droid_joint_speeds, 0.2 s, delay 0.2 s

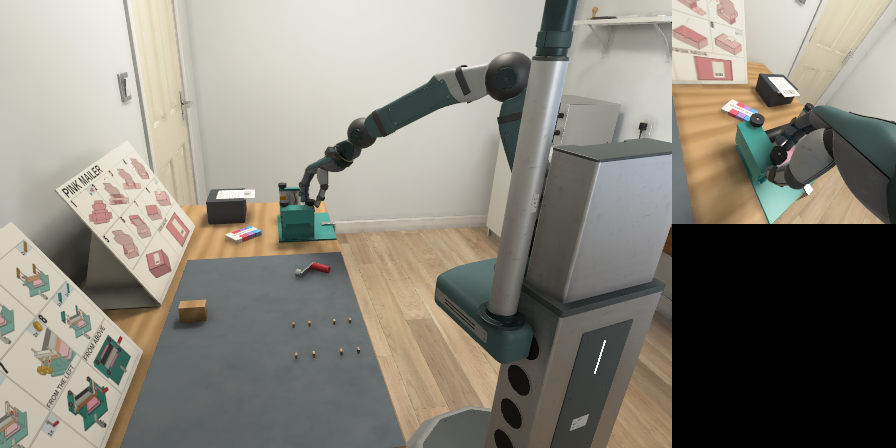R joints -41 11 109 19 27, 465 392 116, -10 28 -95, 94 34 0, 34, tips 14 22 124, 24 72 125, 7 71 125. Torso joints 470. Base. Camera -608 740 527, 86 -34 -39, -36 -93 1

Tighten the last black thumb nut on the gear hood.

[-0.03, 0.04, -0.08, 0.07, -0.68, 0.64, 0.000, 0.000, 0.000, 0.000, 0.000, 0.000, 0.000, 0.000, 0.000, 0.000, 0.000, 0.000, 0.00]
